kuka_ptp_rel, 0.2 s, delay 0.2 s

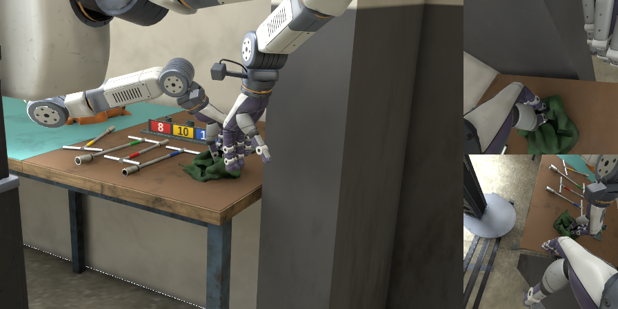R joints -15 102 -16 138 77 -47 -18, 286 -328 102, -13 -37 -92, 35 85 -39, 96, tips 15 -12 123, 21 106 124, 4 106 125, -13 107 122, -28 104 102. L joints 36 -1 -67 94 15 -75 32, 440 -176 39, 0 0 -100, -74 67 0, 0, tips 15 -38 125, 24 -50 126, 4 -48 126, -12 -47 121, -27 -49 109. Torso joints 725. Camera -650 -815 439, 83 47 -29, 50 -87 3

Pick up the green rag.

R: PTP_REL {A1 0.02, A2 0.03, A3 -0.05, A4 -0.02, A5 0.03, A6 0.05, A7 -0.04}
L: PTP_REL {A1 0.19, A2 -0.23, A3 0.09, A4 -0.04, A5 0.10, A6 -0.26, A7 -0.02}
L: GRIP(28.9)
L: SET_thumb({thumb_x -1.8, thumb_y 37.2, thumb_z 7.4})
L: SET_index({index_x 2.8, index_y -34.3, index_z 5.5})
L: SET_middle({middle_x -0.4, middle_y -29.4, middle_z 3.8})
L: SET_ring({ring_x -1.6, ring_y -24.4, ring_z 1.2})
L: SET_little({little_x -0.2, little_y -21.7, little_z 1.3})
